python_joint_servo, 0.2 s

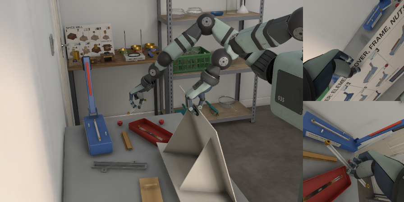R joints 137 36 -3 88 27 -1 -5, 545 -506 140, 0 0 -100, 74 -67 0, 8, tips 13 29 105, 20 50 105, 6 50 106, -8 36 47. L joints 146 -4 60 101 45 -18 7, 448 -81 271, -12 -2 -99, -97 23 11, 0, tips 13 -32 104, 18 -42 105, 3 -42 103, -11 -41 101. Torso joints 741. Base. Camera 928 917 755, -28 -88 -37, -95 32 -4
right.servo_j([2.398, 0.633, -0.045, 1.543, 0.478, -0.011, -0.083])
right.gripper.move(0.008)
right.move_thumb(0.013, 0.029, 0.105)
right.move_index(0.020, 0.050, 0.105)
right.move_middle(0.006, 0.050, 0.106)
right.move_ring(-0.008, 0.036, 0.047)
left.servo_j([2.549, -0.066, 1.050, 1.759, 0.791, -0.314, 0.128])
left.gripper.move(0.000)
left.move_thumb(0.013, -0.032, 0.104)
left.move_index(0.018, -0.042, 0.105)
left.move_middle(0.003, -0.042, 0.103)
left.move_ring(-0.011, -0.041, 0.101)
torso.move(0.741)
base.move(0.000, 0.000, 0.000)

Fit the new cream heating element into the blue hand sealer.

right.servo_j([2.397, 0.633, -0.044, 1.542, 0.478, -0.012, -0.083])
right.gripper.move(0.000)
right.move_thumb(0.013, 0.039, 0.102)
right.move_index(0.019, 0.045, 0.104)
right.move_middle(0.005, 0.046, 0.103)
left.servo_j([2.493, -0.103, 0.995, 1.653, 0.765, -0.320, 0.067])
left.move_thumb(0.016, -0.058, 0.091)
left.move_index(0.016, -0.024, 0.096)
left.move_middle(0.004, -0.038, 0.100)
left.move_ring(-0.010, -0.038, 0.100)
